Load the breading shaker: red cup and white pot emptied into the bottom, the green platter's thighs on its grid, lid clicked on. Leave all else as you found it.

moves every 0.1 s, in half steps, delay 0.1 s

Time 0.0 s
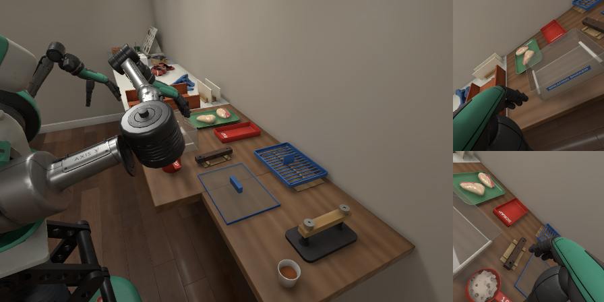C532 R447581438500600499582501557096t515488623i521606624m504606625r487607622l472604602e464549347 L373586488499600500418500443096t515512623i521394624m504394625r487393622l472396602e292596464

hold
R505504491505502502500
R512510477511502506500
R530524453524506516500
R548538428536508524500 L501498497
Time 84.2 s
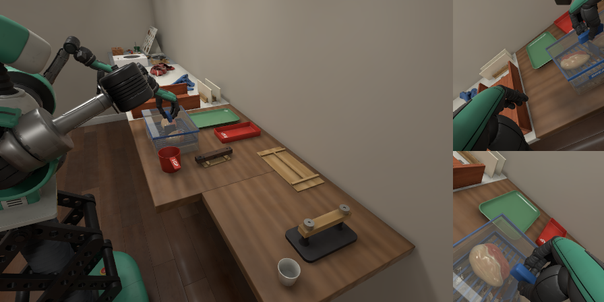C532 R434606494499600503583500556011t515533624i521560625m504558625r487555622l472556609e437545397 L368586523499600500414500449096t515512623i521394624m504394625r487393622l472396602e286595503

R497510499498500490500e498510510
R499506498498500494500e500510504
Re502510504
hold
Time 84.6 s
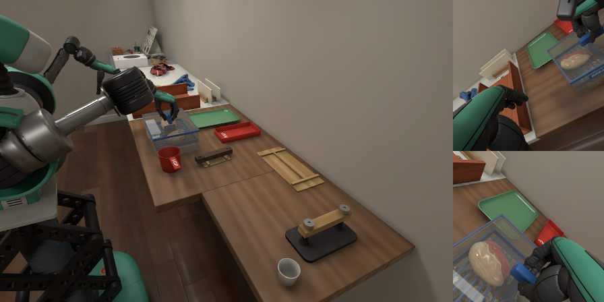C532 R433607495504600501583496556011t516533624i521560625m504558625r487555622l472556609e436547398 L368586523499600500414500449096t515512623i521394624m504394625r487393622l472396602e286595503

hold
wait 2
R500502500
R500508500t499519493
R500514500
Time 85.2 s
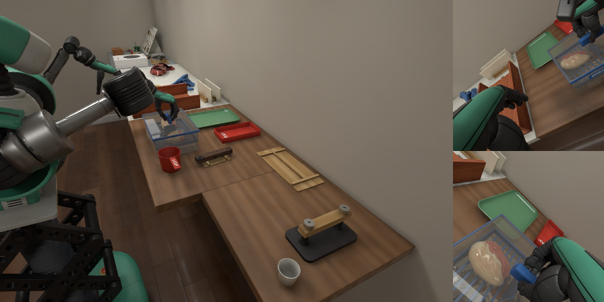C532 R433608495504600501583496556011t515533624i521560625m504558625r487555622l472556609e436547398 L368586523499600500414500449096t515512623i521394624m504394625r487393622l472396602e286595504

R500518500
R500524500
R500528500
R500532500t502521493i500487496m500495498r500497499
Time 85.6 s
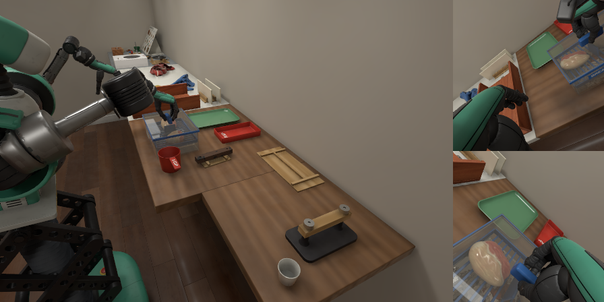C532 R433608495505600502583495556010t515533623i521560625m504558625r487555621l472556609e436547398 L368586522499600501414500449096t515512623i521394624m504394625r487393622l472396602e286595503

R502534499t502522492i499486495
R502534499
R500536500i499486495r501497499
hold
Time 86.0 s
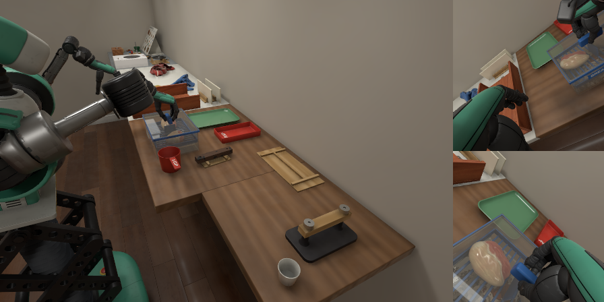C532 R433608495505600502583495556010t515534623i520560625m504558625r487555622l472556609e437548398 L368586522499600501414500449096t515512623i521394624m504394625r487393622l472396602e286595503

hold
R503508501498500501500
R502512499e504512500
R500506500e506516500
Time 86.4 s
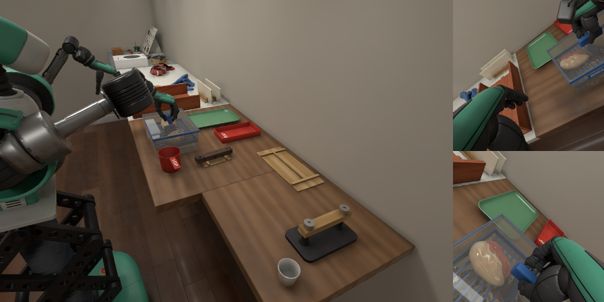C532 R433608495504600502583496556010t516534623i520560626m504558625r488556622l472556609e437548398 L368586522499600501414500449096t515512623i521394624m504394625r487393622l472396602e286595504

R499496498e506518500
R500496500t502521492
Rt501520493
Rt501519493i500487495
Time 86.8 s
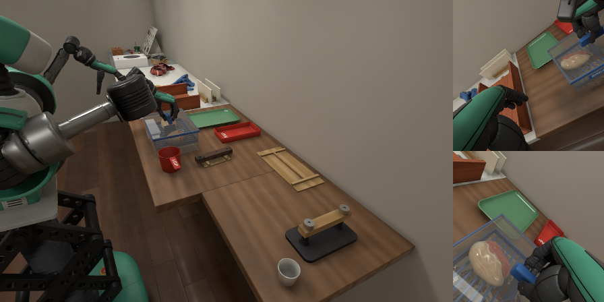C532 R433608495504600501583496556010t516533624i520560626m504558625r488556622l472556609e438550398 L368586523499600500414500449096t515512623i521394624m504394625r487393622l472396602e286595503

Rt501518494i500488496
Rt501517494
R499496498i499489496m501496498
hold
R499498498t500508498i500494498m500498499r500499499
R499500498t500499500i501500500m499500500r500499500e502510504
Ri500501500m499501500r500501500l500501500e503516503
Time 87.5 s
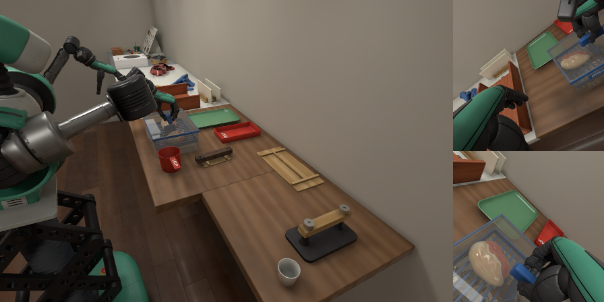C532 R433608495504600502583495556012t516532624i521561626m504558625r487556622l472556609e438551398 L368586523499600500414500449096t515512623i521394624m504394625r487393622l472396602e286595503

Rt500499500i500501500m500502500r500502500l500502500
R500494500t500498500i500502500m500502500r500503500l500503500e503512501
R500488500t500497500i500502500m500503500r500503500l500504500
R499476498t499492500i500508500m500509500r500508499l500512500
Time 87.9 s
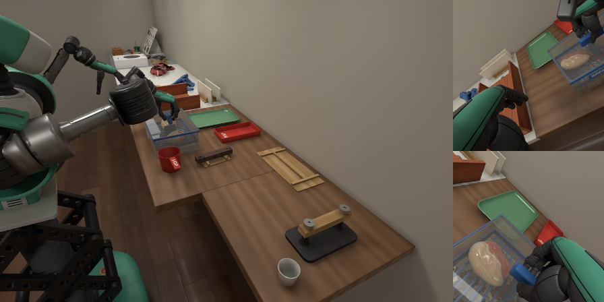C532 R433607495504600502583496556017t516530624i521563626m503561625r487559622l472559609e439553398 L368586523499600500414500449096t515512623i521394624m504394625r487393622l472396602e286595503

R499462498t499489500i500512499m500513500r500513500l500514500
R495448493t499492500l501510500
R489434489i500505500r500509500l500509500
R485422485m501502500
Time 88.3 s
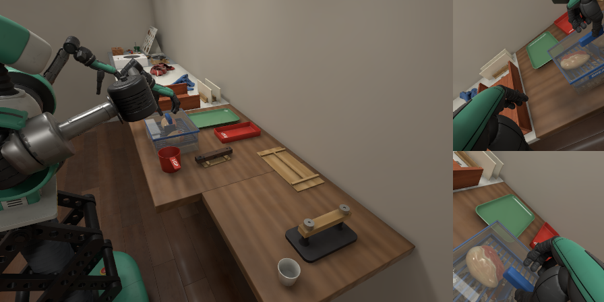C532 R432597494504600502583495556039t515520624i521574625m503574625r487572622l473573610e438549397 L368586523499600500414500449096t515512623i521394624m504394625r487393622l472396602e286595503

R483420481
R484430483
R488448488
R492470492
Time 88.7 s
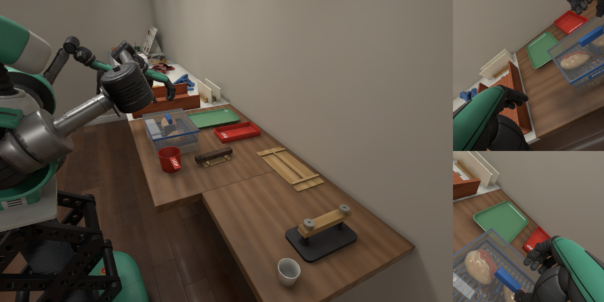C532 R429583490504600502583495556040t515519624i521575626m504574625r487575621l472577610e437542395 L368586523499600500414500449096t515512623i521394624m504394625r487393622l472396602e286595503

hold
hold
hold
hold
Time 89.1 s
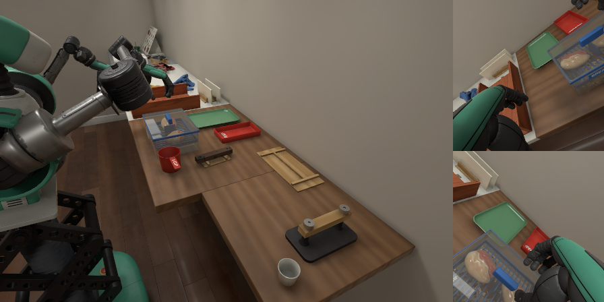C532 R429582490504600502583496556040t515519624i521575626m504575625r487575621l472577610e437541395 L368586523499600500414500449096t515512623i521394624m504394625r487393622l472396602e286595503

hold
hold
hold
hold
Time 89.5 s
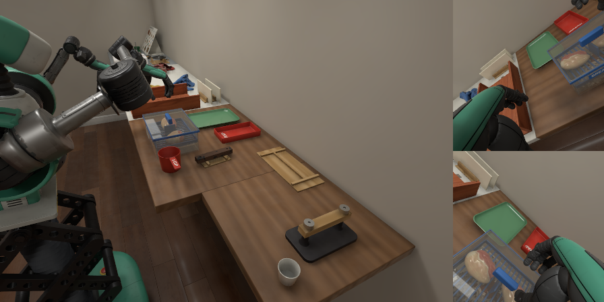C532 R429582490504600501583496556040t515519624i521575626m504575625r487575621l472577610e437541395 L368586523499600500414500449096t515512623i521394624m504394625r487393622l472396602e286595503

hold
hold
hold
hold
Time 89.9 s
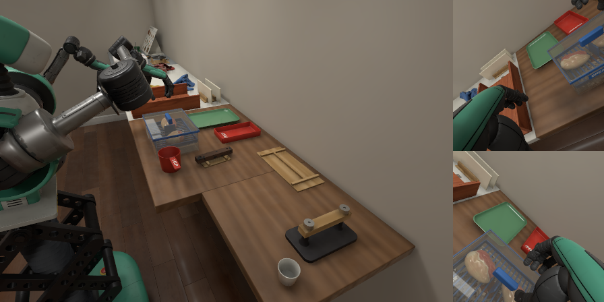C532 R429582490504600501583496556040t515519624i521575626m504575625r487575621l472577610e437541395 L368586523499600500414500449096t515512623i521394624m504394625r487393622l472396602e286595503

done
